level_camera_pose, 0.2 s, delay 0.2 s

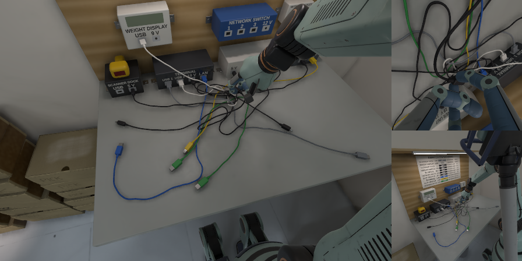R 133 419 438, -27 90 35, -55 -44 71, 19, tips 0 29 103, 11 0 144, -12 0 144. Base. Head -15 56. Camera 1371, 0 83 56, 100 0 0
R533605359473590535445456571019t500500500i500500500m500500500 B500500500 E500500

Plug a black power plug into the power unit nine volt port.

R553609378482588544465453581015t500500499i480497489m520498489
